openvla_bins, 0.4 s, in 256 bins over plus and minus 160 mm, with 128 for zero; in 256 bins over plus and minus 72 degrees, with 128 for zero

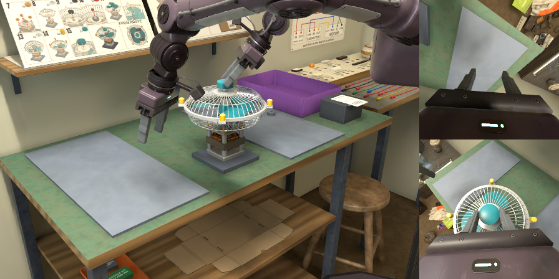R 49 -172 1207, -63 72 29, -4 -41 91, 46. L -140 -18 1005, -26 82 50, -43 37 -82, 60. Base. Camera 589, -1 -91 -41

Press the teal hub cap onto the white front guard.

127 131 129 128 128 128 84 128 128 128 128 128 128 139 128 128 128
